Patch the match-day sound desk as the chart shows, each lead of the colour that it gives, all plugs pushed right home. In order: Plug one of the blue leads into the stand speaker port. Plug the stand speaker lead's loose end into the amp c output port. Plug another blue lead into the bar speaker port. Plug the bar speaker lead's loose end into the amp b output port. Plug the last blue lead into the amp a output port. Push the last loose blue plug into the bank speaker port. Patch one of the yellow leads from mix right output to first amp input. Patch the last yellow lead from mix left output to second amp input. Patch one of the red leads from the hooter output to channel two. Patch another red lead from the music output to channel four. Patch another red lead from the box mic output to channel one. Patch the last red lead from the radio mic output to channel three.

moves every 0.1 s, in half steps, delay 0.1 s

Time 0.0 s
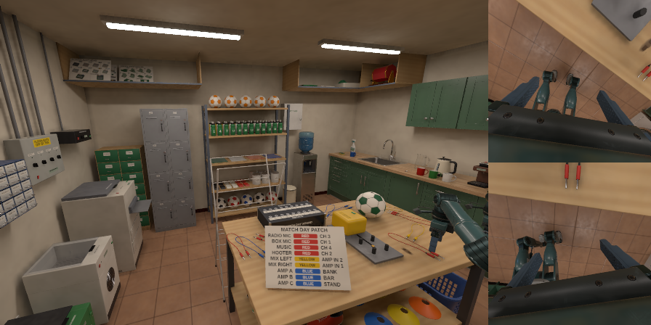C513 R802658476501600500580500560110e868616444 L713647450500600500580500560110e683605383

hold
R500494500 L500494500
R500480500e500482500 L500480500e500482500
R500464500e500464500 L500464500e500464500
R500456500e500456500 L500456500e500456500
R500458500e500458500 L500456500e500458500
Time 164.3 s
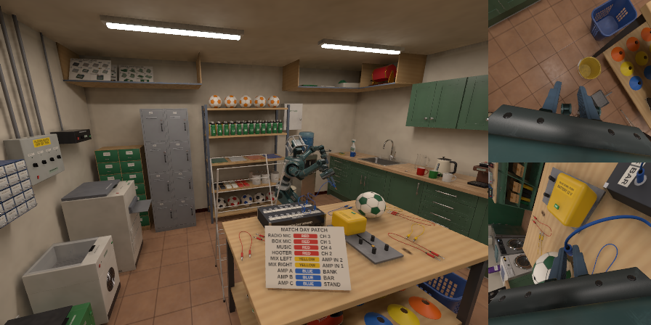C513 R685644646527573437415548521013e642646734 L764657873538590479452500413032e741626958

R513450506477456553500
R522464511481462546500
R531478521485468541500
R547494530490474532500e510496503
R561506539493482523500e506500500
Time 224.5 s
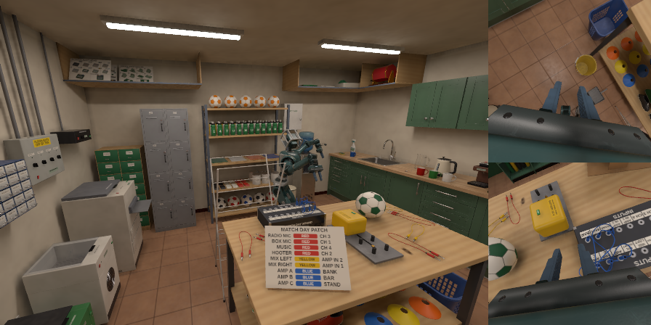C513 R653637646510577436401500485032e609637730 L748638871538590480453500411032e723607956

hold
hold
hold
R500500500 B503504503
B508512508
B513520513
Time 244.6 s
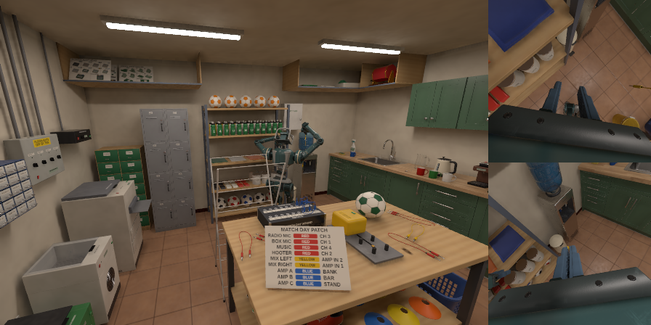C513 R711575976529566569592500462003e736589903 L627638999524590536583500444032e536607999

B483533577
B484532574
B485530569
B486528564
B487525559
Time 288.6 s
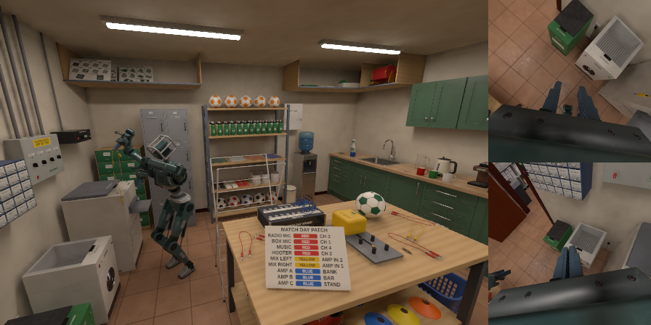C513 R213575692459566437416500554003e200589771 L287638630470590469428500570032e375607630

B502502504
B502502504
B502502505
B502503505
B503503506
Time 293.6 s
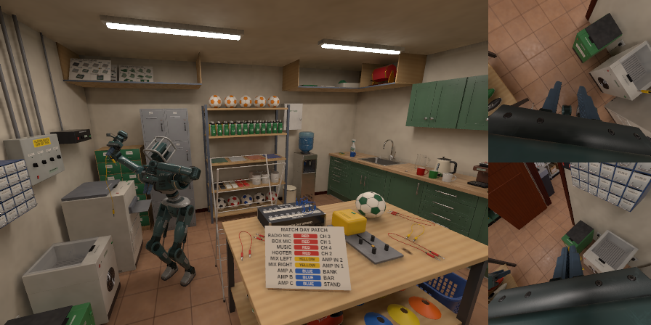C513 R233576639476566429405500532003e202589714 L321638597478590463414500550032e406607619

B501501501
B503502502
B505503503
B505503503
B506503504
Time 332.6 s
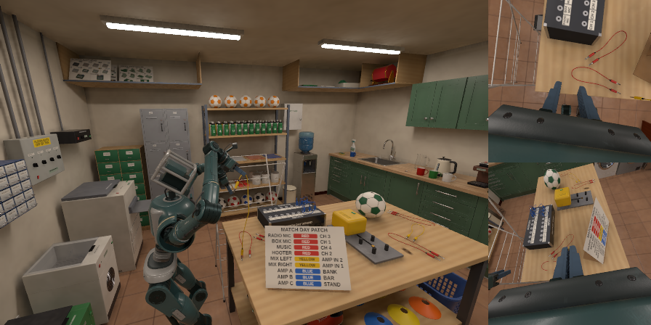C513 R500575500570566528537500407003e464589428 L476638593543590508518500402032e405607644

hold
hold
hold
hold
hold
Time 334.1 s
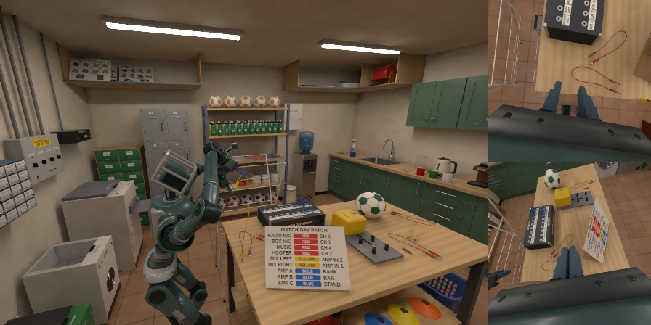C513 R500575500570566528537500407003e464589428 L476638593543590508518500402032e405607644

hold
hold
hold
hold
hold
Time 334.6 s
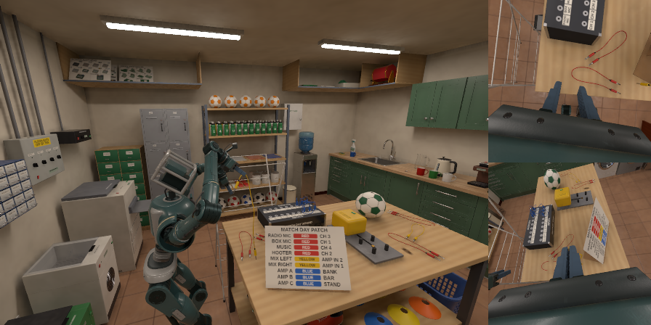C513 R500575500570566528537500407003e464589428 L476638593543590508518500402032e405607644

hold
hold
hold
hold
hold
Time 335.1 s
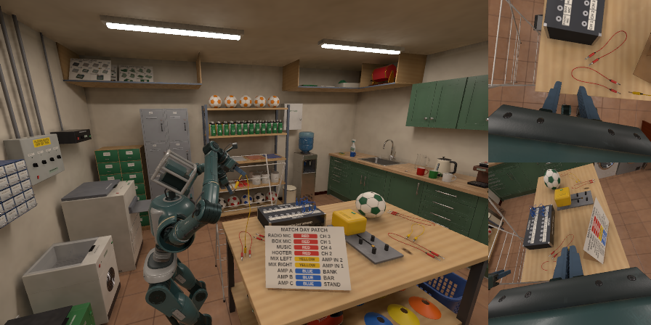C513 R500575500570566528537500407003e464589428 L476638593543590508518500402032e405607644

L501498498500500500518
R505500505 L509492484501502496500
R513500514500502500500 L520482466500502492500
R525500523500504500500 L532470445499504487500
R534500534500504500500 L542460424500506484500
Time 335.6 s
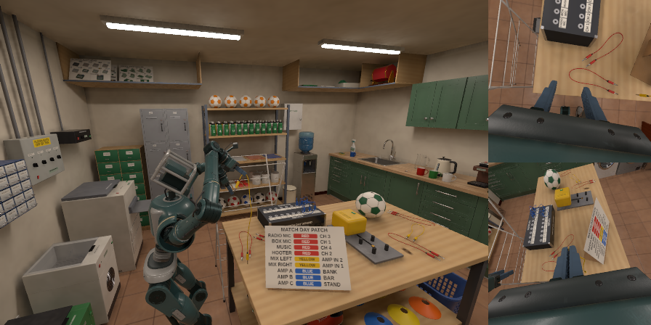C513 R502575502570566527536500407003e466588430 L479635588547588507516499401050e410604641

R545500546500506500500 L548456416502506480500e552452448
R553502556500508500500 L550458410502506480500e549452443
R556504561501508498500 L550476412502506478500e549464445
R559506562501508498500 L548504416501506475500e549478449
R561506563500508500500 L544542423501506475500
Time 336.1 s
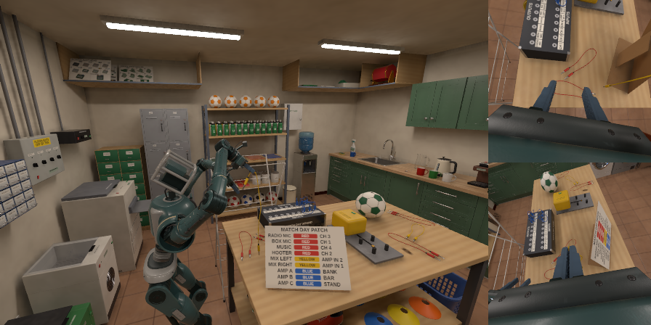C513 R516576516571566522530500405003e470585446 L492626564563578506511499401050e424593626

R561510565501508498500 L540572430502506478500
R553520556501506498500 L537584436502508478500
R541526545501504498500 L534584437502508478500
R531530531 L534584439502506478500
R521530520502502501500 L533586443502504480500
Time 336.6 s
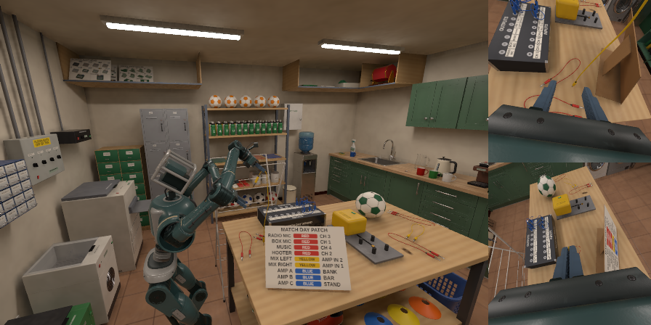C513 R530581531573566518524499403003e474586459 L502646545578563503504499400050e441597613

R511526513 L530590446502504484500
R504518507 L525594455501504488500
L514600471500502492500
R501502498 L506598487
L502576499
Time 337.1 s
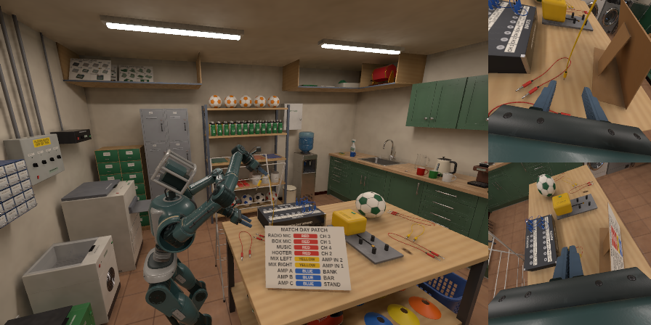C513 R532587533573566518523500403003e476587460 L509672533585553501501500400050e456612599

L500546500
L498522501
hold
L500502500
hold
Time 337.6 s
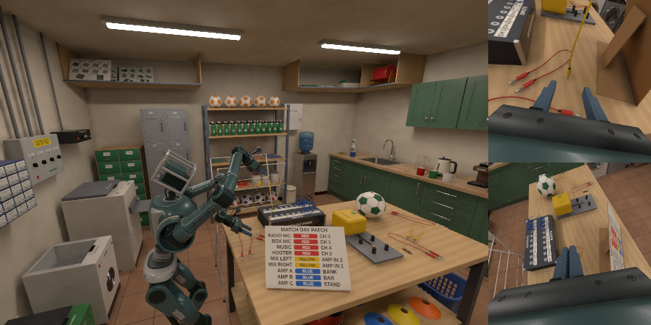C513 R532587533573566518523500403003e476587460 L509680533585553501501500400050e457616599

hold
hold
hold
hold
hold
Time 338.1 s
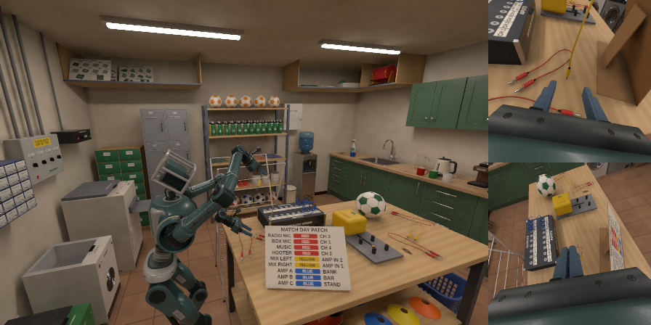C513 R532587533573566518523500403003e476587460 L509681533585553501501500400050e457616598

hold
hold
hold
hold
L516514502
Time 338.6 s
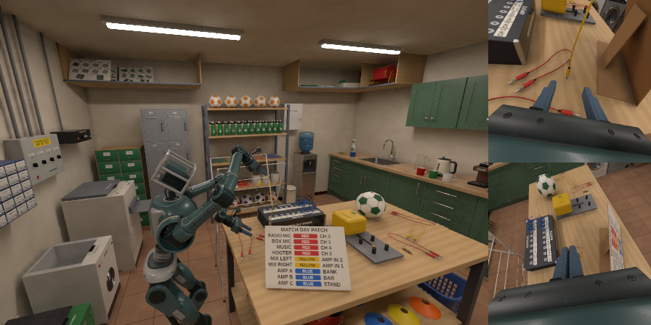C513 R532587533573566518523500403003e476587460 L509681533585553501501500400050e457616598

L534528503499500498500
L549540501497500497500
L558546502497500497500
L562550503497502497500
L559548504496502499500
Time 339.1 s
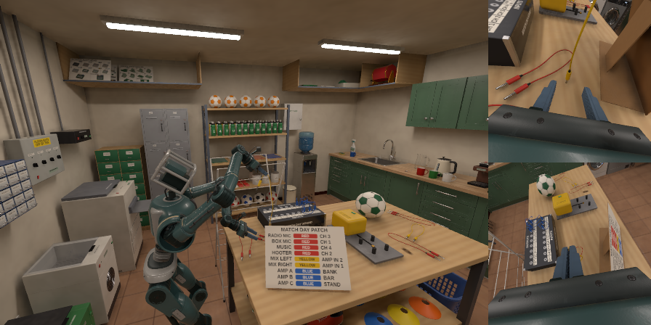C513 R532587533573566518523500403003e476587460 L521690533586551500501498400050e460625597

L555542503496500499500
L551534502
L546528500
L542524499
L533518501
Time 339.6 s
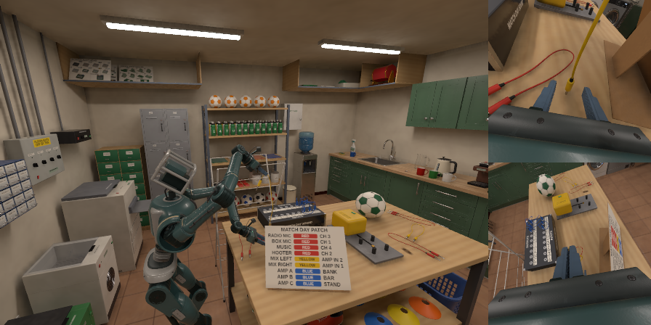C513 R532587533573566518523500403003e476587460 L535700534586551499501496400050e462634593

L521514500
L510506501
hold
hold
L500500500498500499460
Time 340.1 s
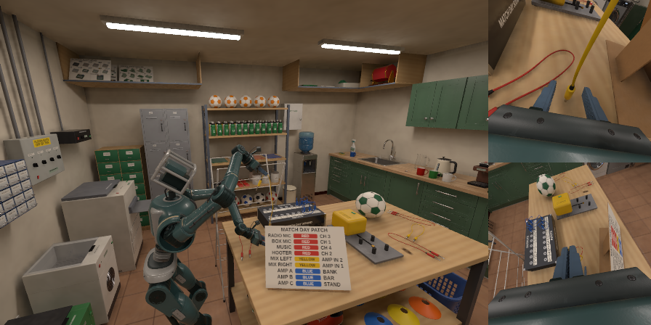C513 R532587533573566518523500403003e476587460 L540703534586551499501496400050e463636592

L500500500498500499460
L500500500500500500460
L500500500500500500461
hold
hold
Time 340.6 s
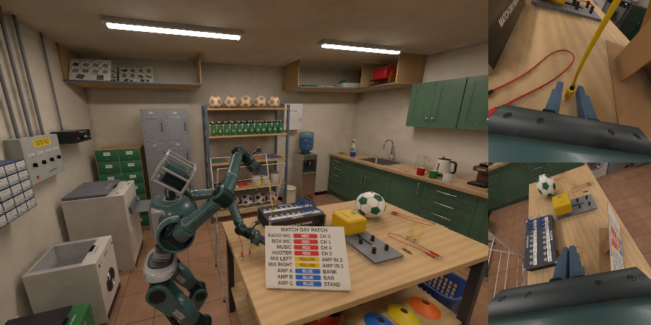C513 R532587533573566518523500403003e476587460 L540703534586551498501495400017e463636592

hold
hold
hold
hold
R500512500 L501486498502500501500
R501528496 L498468499501502502500e498466501
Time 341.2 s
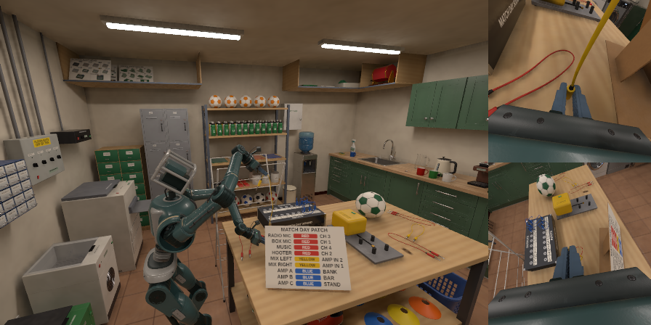C513 R532588533573566518523500403003e476588459 L540702534586551499501495400013e463635592

R502550492499502502500 L498442501
R503572488499504502500 L497422510501502504500
R506598487499504504500 L492414527502504507500
R506614487499504504500 L487414546502506507500
R505616491499506504500 L480424571502506507500
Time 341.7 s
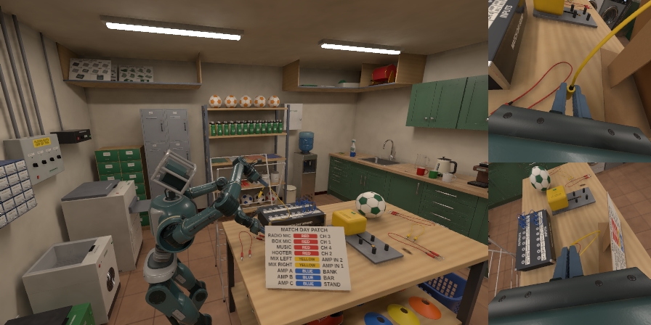C513 R533610530572567515521500402003e482597451 L538681540584555496498497400013e457618600

R503610497499506504500 L473436588502504507500
R500608500499504504500e515532490 L472444594500504506500
R499608504499504504500 L474448592500504506500
R498610506499504504500 L474446594502504507500e426454564
R498610508499504504500 L473446596502504507500e422456557
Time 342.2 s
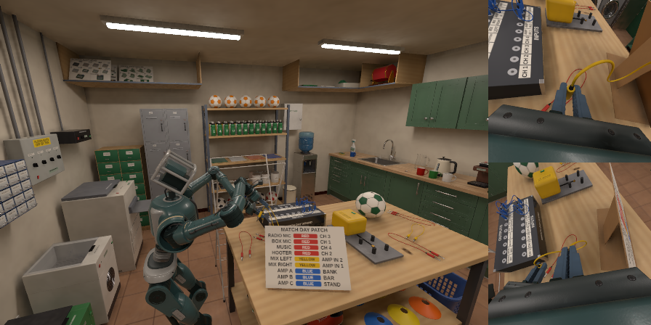C513 R533641530571570512516500401003e487607449 L530665565580559494493498400013e440604621

R498610506501504504500 L475448591503504505500e426478558
R498612506501506504500 L476454578503504505500e435498554
R498620508499506504500 L484466556501502504500
R498618508499504504500 L490480535
R498606506499504504500 L497490518
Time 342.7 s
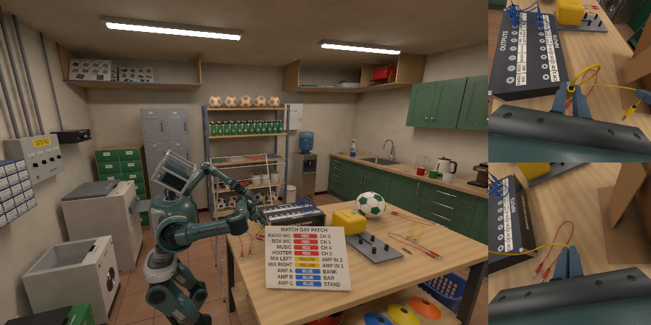C513 R533673532569572508512500401003e492620453 L525654583578562492491499400013e424601632

R498584506
R499556504499502502500
R499534502500502500521 L500500500500502500500
R500516500
L500500500
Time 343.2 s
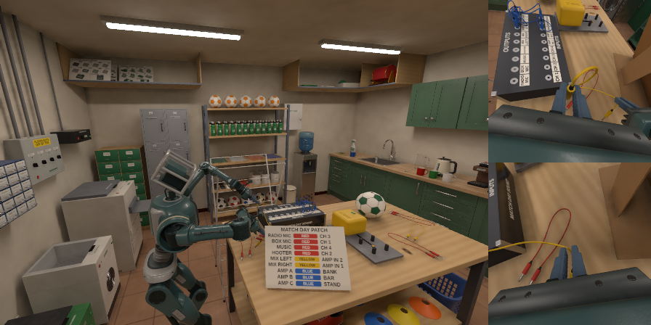C513 R532687533568573506510500400018e494627457 L525654584578563492490499401013e424601633

hold
R498498499 L501498498
R488496499 L499488496501500502500
R473494499 L498474491501502502500
R452490495 L499448483501504504500
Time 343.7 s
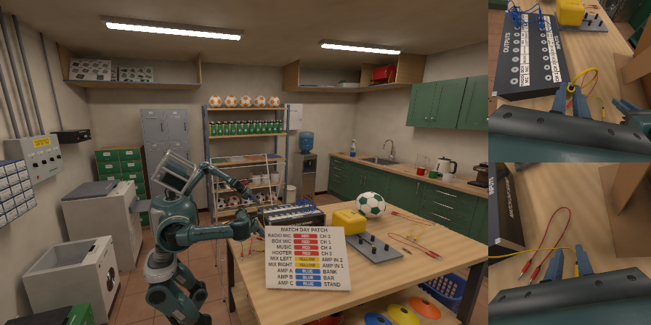C513 R529686533568573507510500400024e494627456 L525651583577563492489500401013e424600632

R431486493500500500526 L499426475502504507500
R424482491501500498500 L500408469502506507500
R426480492499500496500 L500400465502508509500
R445484495 L499402460502508509500e508466465
R465490499501502498500 L499408452502508509500e512466458
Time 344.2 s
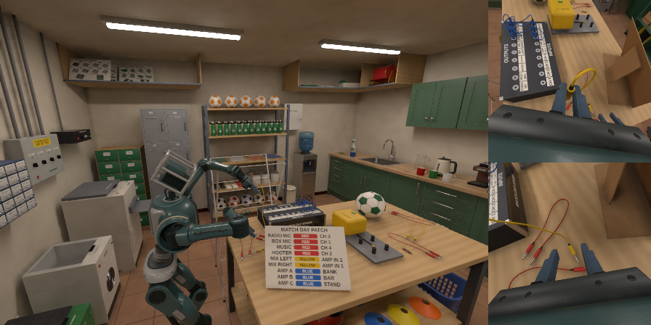C513 R511682531570571507510500401050e493623457 L524627574571569488484500401013e424591625

R484494500 L500422440502508507500e520470452
L502434428502508507500e526472443
R501500498 L500442411502506509500e532472430
L500448396502508509500e535476418
L501452399500508506500e531480417
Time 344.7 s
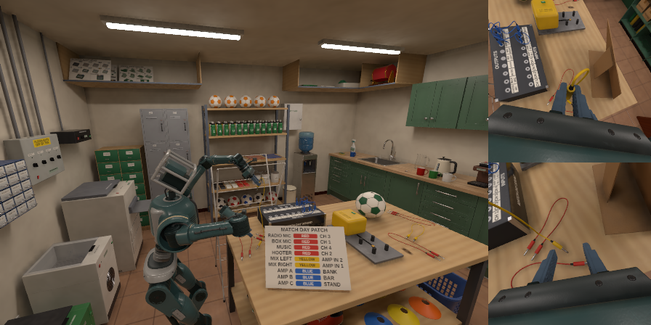C513 R509681531570571507509500400050e493623458 L524608552564575485476501403013e432584607

L501454413500506506500
L499456435501506504500
L500458454501504502500
L501458475
L499464489
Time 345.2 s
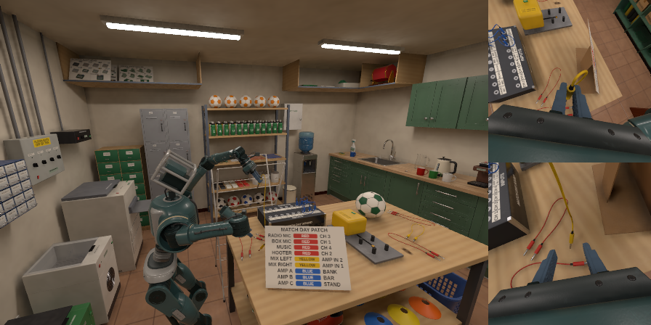C513 R509681531570571507509500400050e493623458 L524596536560578483472501404013e437581589

L501474498
L501486502
L499494502
L500498500
hold
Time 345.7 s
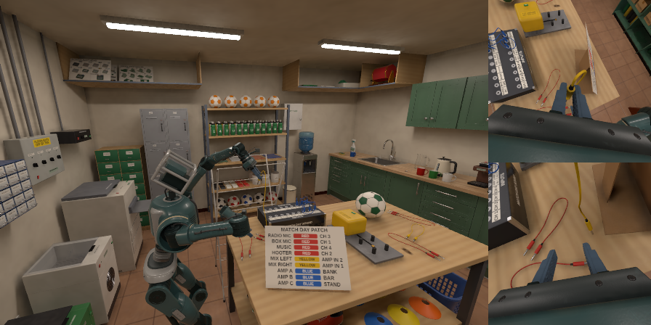C513 R509681531570571507509500400050e493623458 L524592535561578483472501404013e437581587

hold
hold
hold
hold
hold
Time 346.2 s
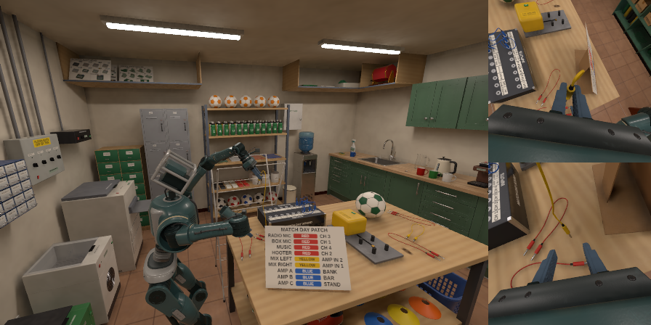C513 R509681531570571507509500400050e493623458 L524592535561578483472501404013e437581587

hold
hold
hold
hold
hold
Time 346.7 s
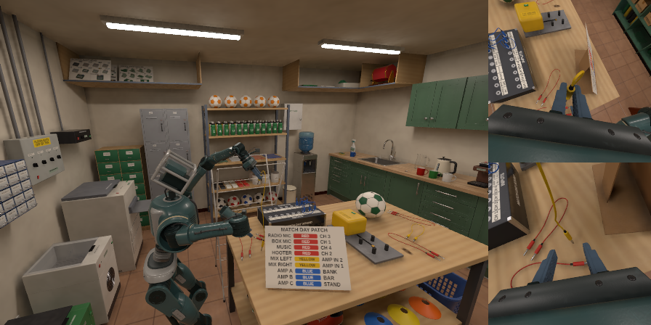C513 R509681531570571507509500400050e493623458 L524592535561578483472501404013e437581587

hold
hold
hold
hold
hold
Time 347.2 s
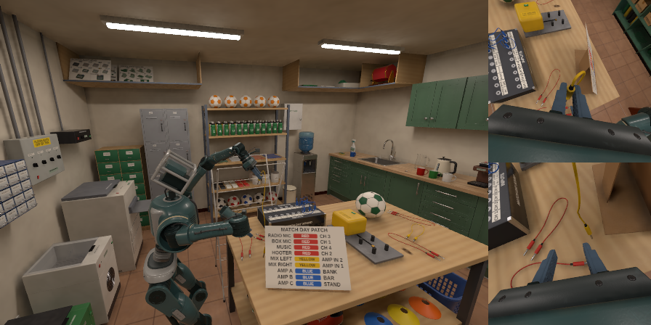C513 R509681531570571507509500400050e493623458 L524592535561578483472501404013e437581587

hold
hold
hold
hold
hold
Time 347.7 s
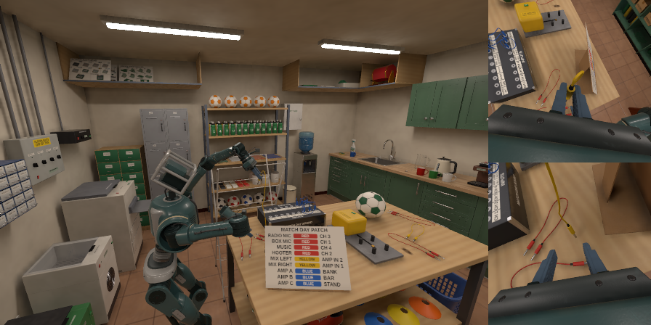C513 R509681531570571507509500400050e493623458 L524592535561578483472501404013e437581587

hold
hold
hold
hold
hold
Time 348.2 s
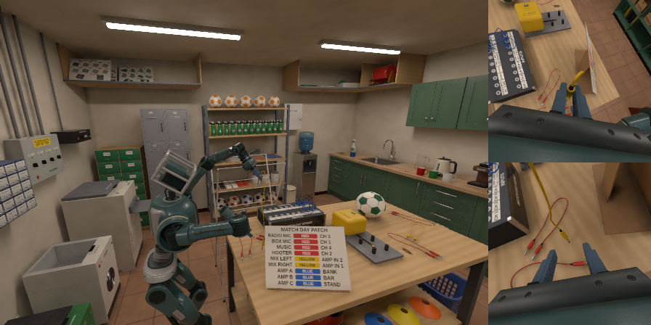C513 R509681531570571507509500400050e493623458 L524592535561578483472501404013e437581587

hold
hold
hold
hold
hold
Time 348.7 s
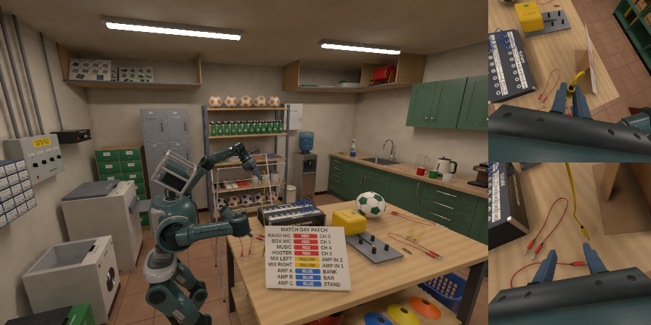C513 R509681531570571507509500400050e493623458 L524592535561578483472501404013e437581587

hold
hold
hold
hold
hold
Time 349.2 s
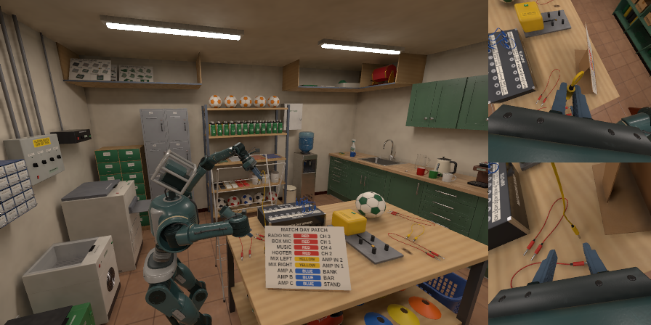C513 R509681531570571507509500400050e493623458 L524592535561578483472501404013e437581587

hold
hold
hold
hold
hold
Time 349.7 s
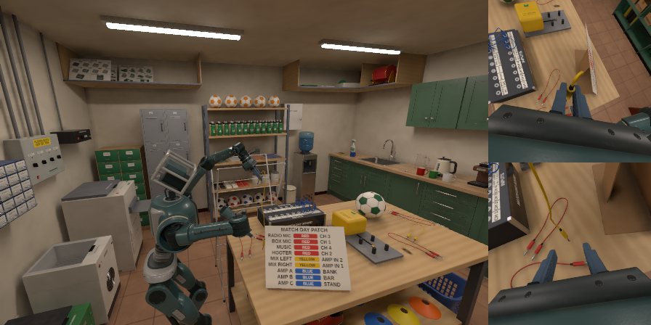C513 R509681531570571507509500400050e493623458 L524592535561578483472501404013e437581587

hold
hold
hold
hold
hold
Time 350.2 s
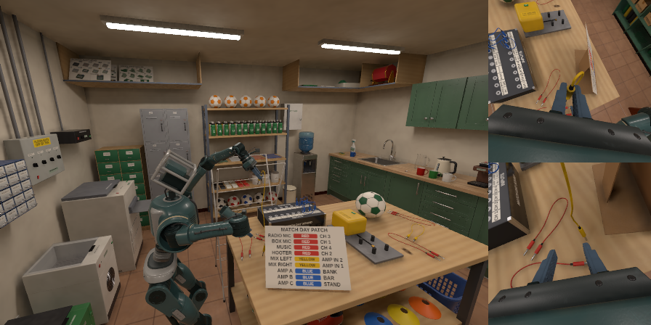C513 R509681531570571507509500400050e493623458 L524592535561578483472501404013e437581587

hold
hold
hold
hold
hold
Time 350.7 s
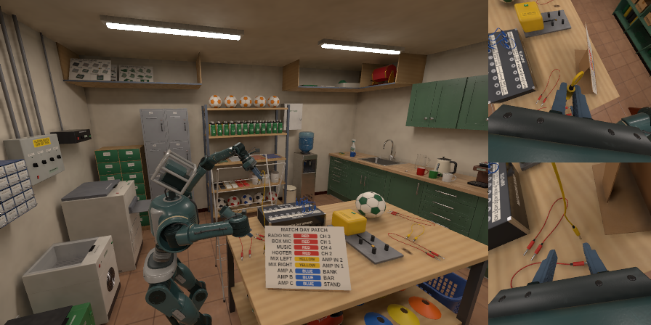C513 R509681531570571507509500400050e493623458 L524592535561578483472501404013e437581587

hold
hold
hold
hold
hold
